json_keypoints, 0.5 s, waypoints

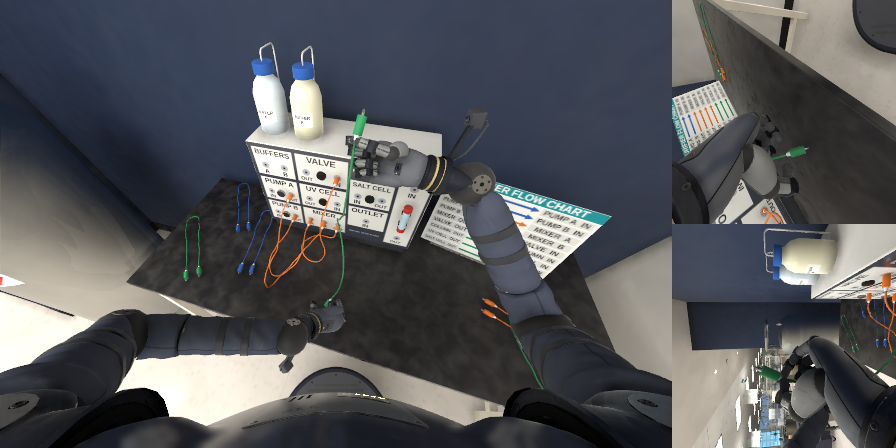R 443 -23 571, -33 80 50, 75 54 -38, 0, tips 16 36 107, 19 51 108, 7 45 64, -10 42 57, -22 41 52. L 362 28 51, 77 11 -63, 16 92 35, 21, tips 17 -22 107, 17 -72 108, 6 -43 74, -10 -40 66, -21 -39 59. Base. Head 0 52. Camera 126 -1 763, 62 0 -78, 0 -100 0
{"right": {"points": [483.2, -119.3, 511.1, 436.0, -28.4, 574.5, 451.0, -17.5, 566.9], "thumb": [16.2, 36.2, 106.9], "index": [19.1, 51.5, 108.2], "middle": [6.6, 44.6, 64.3], "ring": [-9.8, 42.0, 57.4], "little": [-22.0, 41.2, 52.3]}, "left": {"points": [270.2, 14.9, 127.3, 365.3, 47.1, 58.5, 358.9, 9.4, 44.1], "thumb": [17.0, -21.8, 106.7], "index": [16.6, -72.0, 108.0], "middle": [6.5, -43.3, 74.1], "ring": [-9.7, -40.1, 66.0], "little": [-21.1, -39.1, 59.2]}, "base": [0.0, 0.0, 0.000], "head": [0.000, 0.899]}

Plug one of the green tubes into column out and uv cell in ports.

{"right": {"points": [483.1, -119.0, 511.1, 436.0, -28.1, 574.5, 450.9, -17.2, 566.9], "thumb": [17.6, 41.8, 104.2], "index": [19.8, 47.5, 106.0], "middle": [6.6, 45.0, 64.0], "ring": [-9.9, 42.0, 57.3], "little": [-21.3, 41.2, 51.7]}, "left": {"points": [270.0, 15.3, 127.3, 365.2, 47.6, 58.6, 358.8, 9.7, 44.2], "thumb": [17.0, -21.2, 106.7], "index": [17.0, -72.7, 107.8], "middle": [6.4, -43.3, 74.2], "ring": [-9.8, -40.1, 66.0], "little": [-21.7, -38.9, 59.3]}, "base": [0.1, 0.0, 0.000]}
